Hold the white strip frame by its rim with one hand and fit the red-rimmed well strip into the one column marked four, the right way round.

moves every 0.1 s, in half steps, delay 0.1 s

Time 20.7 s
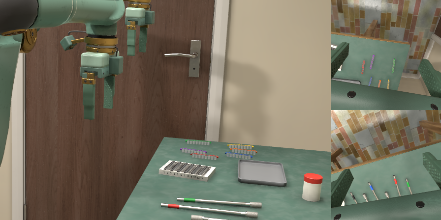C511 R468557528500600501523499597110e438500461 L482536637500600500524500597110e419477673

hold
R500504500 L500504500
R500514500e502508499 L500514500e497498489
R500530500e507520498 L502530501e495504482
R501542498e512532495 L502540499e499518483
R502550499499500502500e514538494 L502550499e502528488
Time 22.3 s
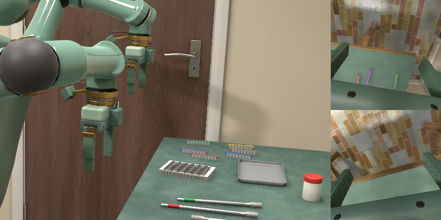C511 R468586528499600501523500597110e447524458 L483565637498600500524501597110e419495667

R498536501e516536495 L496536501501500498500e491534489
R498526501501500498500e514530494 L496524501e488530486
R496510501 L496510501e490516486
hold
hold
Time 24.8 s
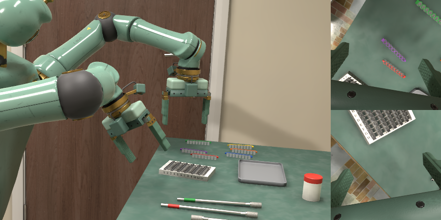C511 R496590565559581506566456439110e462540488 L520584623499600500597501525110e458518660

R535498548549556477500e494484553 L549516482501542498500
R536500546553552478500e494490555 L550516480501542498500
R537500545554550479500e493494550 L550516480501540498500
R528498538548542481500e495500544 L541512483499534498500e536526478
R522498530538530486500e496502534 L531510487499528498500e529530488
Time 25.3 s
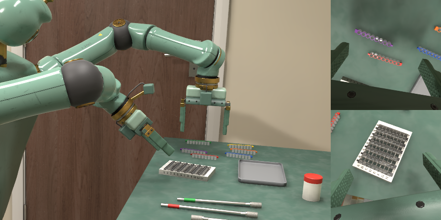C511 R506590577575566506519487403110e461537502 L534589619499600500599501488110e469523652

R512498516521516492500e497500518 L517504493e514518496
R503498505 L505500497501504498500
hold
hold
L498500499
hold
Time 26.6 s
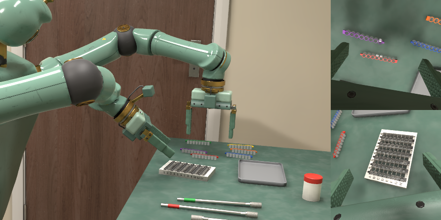C511 R508590580578562506508500400110e460537506 L537590618500600500598500479110e473527650

R515538505 L485538468
R517540505502498501500 L485542466500498500494
R513534504 L487538475
R508526500 L492530485500500500497
R504518499 L495518494
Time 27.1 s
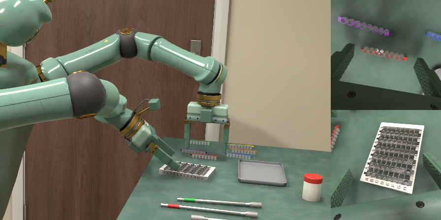C511 R512599582578562507509501400110e461544508 L534600610500600500598500480094e475529649

R502514499 L499512498
hold
hold
L498498501
hold
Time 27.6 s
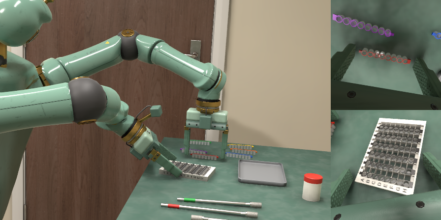C511 R513603582578562508509501400110e462546508 L534603610500600500598500479091e476530649

L498500499500500500484
hold
hold
hold
R498498499500502500497 L500496500
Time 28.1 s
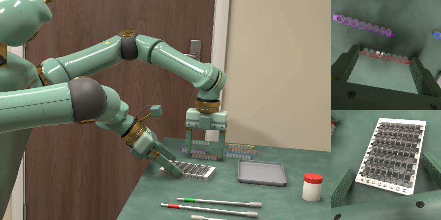C511 R513603581578562508509501400110e462546508 L534603610500600500598500479079e475530649

R495498494500504500500 L500484500
R491498489500506500494 L498472499500502500500
R489498482500508500500 L492466491500508500500
R487498479500510500494 L489466482500518500500
R486498477500510500500 L481474465500538500500
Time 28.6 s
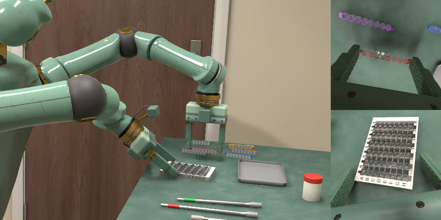C511 R511603579578562504504501400095e462545508 L533597608500600500597500475079e475528649

R486500479500512500497 L475486451500554500500
R487500481500510500500 L469494443500562500500
R490498486500506500493 L469496438499566502500
R495496490500504500500 L469494438499566502500e514506481
R499498496500502500490 L469494438500566500500e513508483
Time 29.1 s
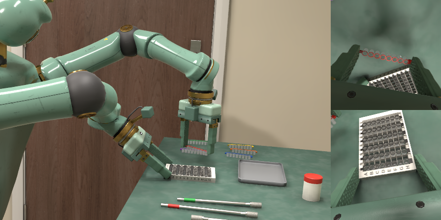C511 R508603574578562498496501400086e461543507 L526594594500600500571500429079e476527645

R498500499500500500490 L468496440498566499500e513508483
R498498501500500500490 L468496440498566499500e516506476
L468496440500564500500e514504475
L470496441500562500500e515504471
L477502453499550502500e513508477
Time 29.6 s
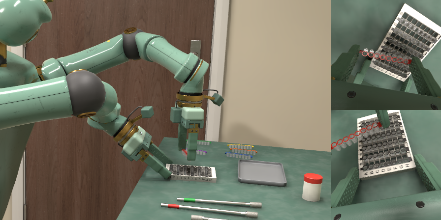C511 R508602574578562497495501400085e461543507 L518593578500600500517500401079e480529639

L482508469499534502500e512510483
R500500500 L492512485500516500500
L497510495
L498506499498500499500
hold
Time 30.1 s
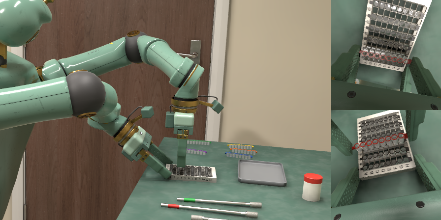C511 R508603574578562497495501400085e461543507 L516596573500600500496500400079e482530635

L498500499500500500500
hold
L500500500500500500492
L502508501500500500500
L502516499
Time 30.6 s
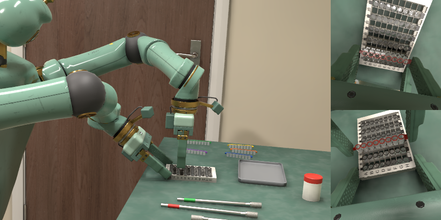C511 R508603574578562497495501400085e461543507 L516596573500600500496500400079e482531636

L502516499502502499500
L501512498
L498510499500500500500
L498510499
L499510502
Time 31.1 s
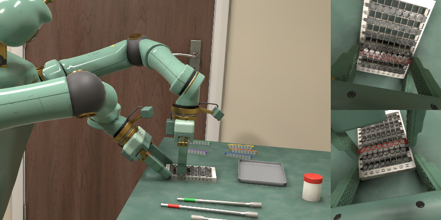C511 R508603574578562497495501400085e461543507 L516600572500600500495500400079e483532635

L499512502
L499516502
L499518502
hold
hold
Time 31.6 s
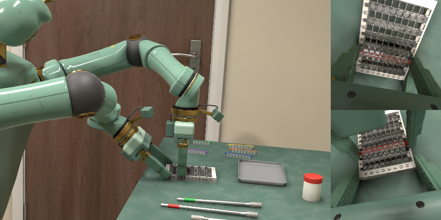C511 R508603574578562497495501400085e461543507 L516601572500600500495500400079e484533635

hold
L499508502
L499504502502500501510
hold
L498502499
hold
L498494499
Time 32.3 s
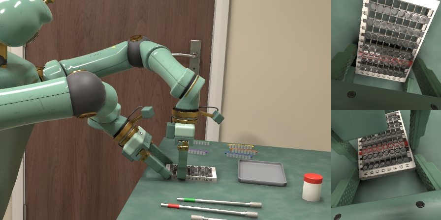C511 R508603574578562497495501400085e461543507 L516602572499600501495501400089e484533634

L500486500498500499500
L500478500
L498482499
L498492499
hold
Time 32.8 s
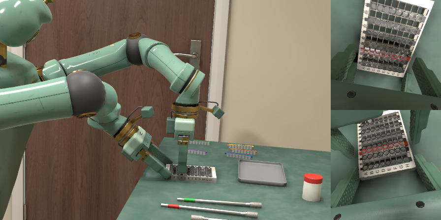C511 R508603574578562497495501400085e461543507 L516599572500600500495500400089e483532635

L498498499500500500467
L498498499
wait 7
L498498501
hold
hold
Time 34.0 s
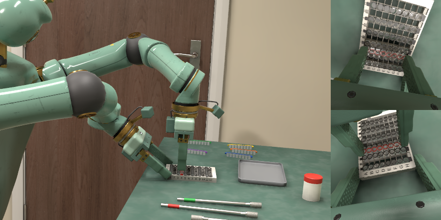C511 R508603574578562497495501400085e461543507 L516599572500600500495500400056e483531635

hold
L500504500
L500508500
L500510500
L500510500
L500510500
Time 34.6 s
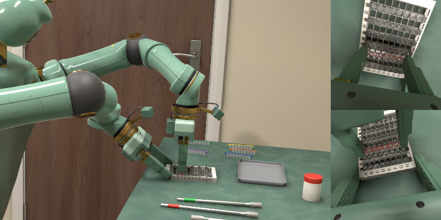C511 R508603574578562497495501400085e461543507 L516600572500600500495500400056e483532635

L500514500
L500518500
L500520500
L500520500
hold
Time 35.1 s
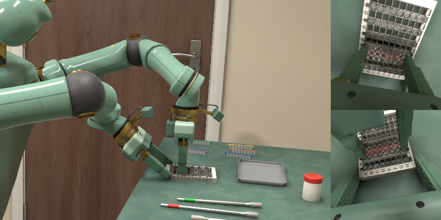C511 R508603574578562497495501400085e461543507 L516601572500600500495500400056e483533635

hold
L500504500
R498498501500500500525 L500488500500500500513e498502506
L502462501
L504436501500500500527
R498498499 L504422499500500500500e489470495
R498496499 L507420498500500500512e492482498
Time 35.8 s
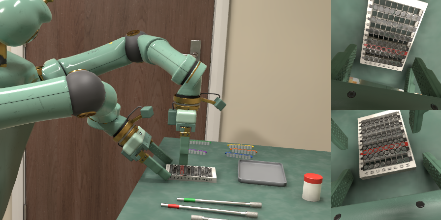C511 R508603574578562497495501400110e461543507 L517592572500600500495500400088e482530635

R487484500 L507430498
R475466501 L506446500
R462450501 L502468499
R457442504
R461446503e483450501
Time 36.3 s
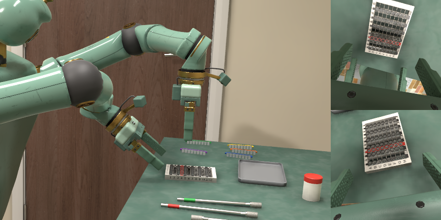C511 R502594574578562497496501400110e460537506 L519578572500600500495500400100e480525633

R468458501e482450505
R481476501e486470506
Re495490503
hold
hold
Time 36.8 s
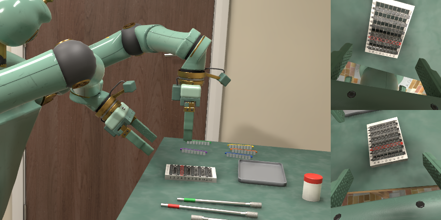C511 R497587574578562497495501400110e456528507 L519578572500600500495500400100e481525633

L498496501
hold
hold
hold
hold
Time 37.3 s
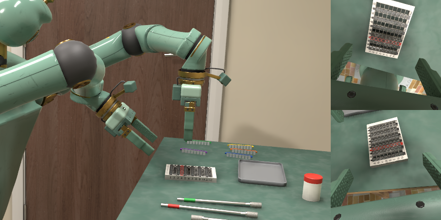C511 R497587574578562497495501400110e457528507 L519578572500600500495500400100e480525633

hold
hold
hold
hold
hold
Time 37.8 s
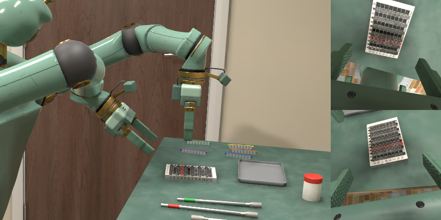C511 R497587574578562497495501400110e457528507 L519578572500600500495500400100e480525633

done
